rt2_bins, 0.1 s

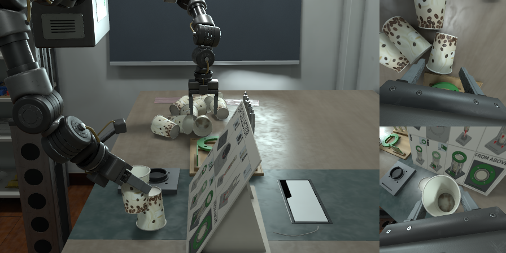R 266 -593 160, 60 43 -68, 59 -80 2, 64. L 470 153 92, 0 0 -100, 100 -6 0, 79. Base. Camera 352 -1556 625, 4 94 -33, 100 -4 -1

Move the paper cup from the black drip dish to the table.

0 127 118 116 127 128 123 108 128 128 128 128 128 128 72 128 128 128
